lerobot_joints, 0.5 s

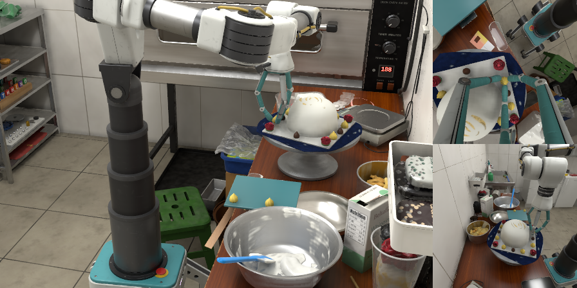R joints 83 26 -95 100 -98 84 143, 441 5 955, -1 0 -100, -36 93 0, 17, tips 0 -16 199, 12 7 200, -14 8 200. Torso joints 451. Base. Camera 475 -1476 1628, -12 88 -46, 99 13 -1
{"j1.pos": 82.8, "j2.pos": 25.8, "j3.pos": -94.5, "j4.pos": 99.6, "j5.pos": -97.8, "j6.pos": 83.9, "j7.pos": 143.3, "grip.pos": 10, "thumb_x.pos": 0.0, "thumb_y.pos": -16.1, "thumb_z.pos": 199.3, "index_x.pos": 11.5, "index_y.pos": 6.9, "index_z.pos": 199.9, "middle_x.pos": -13.5, "middle_y.pos": 7.6, "middle_z.pos": 199.5, "t1.pos": 451.4, "forward.pos": 0.0, "left.pos": 0.0, "turn_left.pos": 0.0}

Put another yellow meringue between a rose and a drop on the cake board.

{"j1.pos": 82.2, "j2.pos": 25.9, "j3.pos": -94.9, "j4.pos": 99.6, "j5.pos": -98.8, "j6.pos": 83.2, "j7.pos": 143.3, "grip.pos": 1, "thumb_x.pos": 0.0, "thumb_y.pos": -13.6, "thumb_z.pos": 199.3, "index_x.pos": 7.2, "index_y.pos": 4.4, "index_z.pos": 198.2, "middle_x.pos": -9.6, "middle_y.pos": 5.1, "middle_z.pos": 197.9, "t1.pos": 451.5, "forward.pos": 0.1, "left.pos": -0.1, "turn_left.pos": 0.0}
